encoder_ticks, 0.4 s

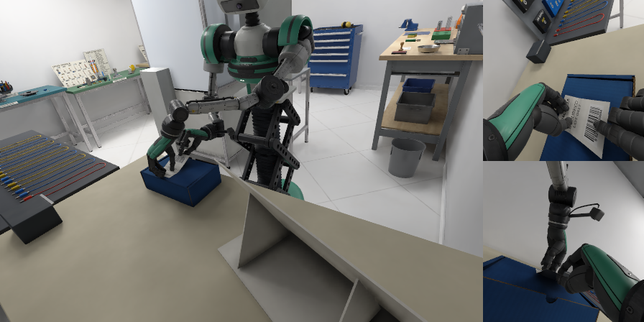R joints 15 12 -47 96 -79 -53 98, 555 -27 910, 86 0 -51, 50 -17 85, 0, tips 16 39 124, 18 53 125, 6 45 62, -10 43 56, -22 42 51. L joints 65 0 -43 48 45 -66 -16, 639 -22 892, -6 6 -100, -71 70 8, 14, tips 15 -31 124, 21 -59 125, 4 -61 125, -12 -63 121, -27 -65 110. Torso joints 282. Base. Camera 1079 641 1333, -69 -52 -51, -55 83 -11
2221,2183,1515,3140,1153,1446,3161,0,16,39,124,18,53,125,6,45,62,-10,43,56,-22,42,51,2786,2051,1555,2592,2563,1293,1871,14,15,-31,124,21,-59,125,4,-61,125,-12,-63,121,-27,-65,110,282,0,0,2048

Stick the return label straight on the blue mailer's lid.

2219,2183,1518,3149,1159,1447,3151,12,16,26,124,16,64,125,6,44,68,-10,41,60,-22,41,55,2785,2042,1550,2561,2563,1300,1861,26,15,-31,124,22,-75,128,4,-70,129,-12,-63,121,-27,-65,110,281,0,0,2048
